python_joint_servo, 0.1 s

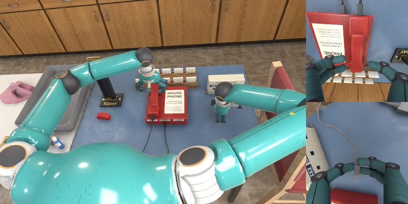R joints 85 91 -84 117 -114 57 66, 486 -366 53, 30 -8 -95, -94 14 -31, 7, tips 0 -14 129, 12 9 130, -12 12 130. L joints 107 25 -70 76 76 -89 -16, 551 -55 141, 17 0 -99, -1 100 0, 47, tips 0 33 129, 12 -31 131, -12 -31 130. Torso joints 417. Base. Camera -121 -212 880, 63 16 -76, 9 -99 -13
right.servo_j([1.483, 1.582, -1.462, 2.047, -1.981, 1.000, 1.155])
right.gripper.move(0.007)
right.move_thumb(0.000, -0.014, 0.129)
right.move_index(0.012, 0.009, 0.130)
right.move_middle(-0.012, 0.012, 0.130)
left.servo_j([1.866, 0.438, -1.227, 1.330, 1.330, -1.561, -0.281])
left.gripper.move(0.047)
left.move_thumb(0.000, 0.033, 0.129)
left.move_index(0.012, -0.031, 0.131)
left.move_middle(-0.012, -0.031, 0.130)
torso.move(0.417)
base.move(0.000, 0.000, 0.000)

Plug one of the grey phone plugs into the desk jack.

right.servo_j([1.476, 1.568, -1.444, 1.982, -1.958, 0.988, 1.404])
right.gripper.move(0.000)
right.move_thumb(0.000, -0.005, 0.124)
right.move_index(0.012, 0.002, 0.126)
right.move_middle(-0.012, 0.003, 0.126)
left.gripper.move(0.048)
left.move_index(0.012, -0.032, 0.131)
